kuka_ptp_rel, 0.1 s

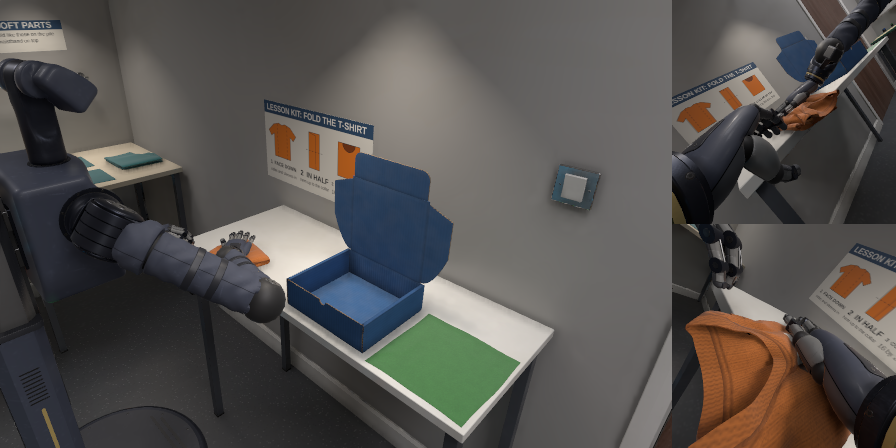R joints 51 40 -88 112 -1 -30 63, 484 12 797, 31 35 -88, 59 66 47, 29, tips 55 104 75, 27 143 96, 4 153 102, -18 145 97, -40 123 85. L joints -27 56 -19 132 -78 0 112, 364 132 831, 49 -49 -73, -52 51 -69, 61, tips 15 -9 124, 21 -85 125, 4 -85 126, -13 -86 121, -28 -88 110. Torso joints 647. Base. Camera -174 -1077 1549, 64 63 -44, 71 -71 1

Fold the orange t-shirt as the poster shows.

R: PTP_REL {A1 -0.34, A2 -0.08, A3 0.11, A4 -0.24, A5 -0.30, A6 0.16, A7 0.01}
R: GRIP(29.1)
L: GRIP(61.3)
